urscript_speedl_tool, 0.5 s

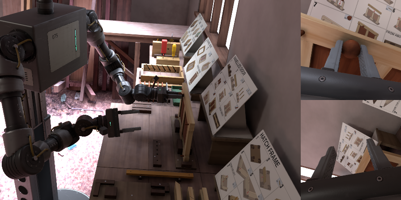R -4 676 1047, 99 -10 13, 15 88 -45, 56. L 213 782 1480, 100 0 0, 0 -13 -99, 30. Base. Camera 1015, 3 49 87, 100 -7 0

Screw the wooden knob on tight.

speedl(in_tool([0.000, 0.000, 0.000, 0.00, 0.00, 0.00]), a=5) # right
rq_move(124) # right
speedl(in_tool([0.002, -0.001, -0.001, 0.00, 0.01, 0.01]), a=5) # left
rq_move(143) # left
set_base([0.000, 0.000, 0.000])
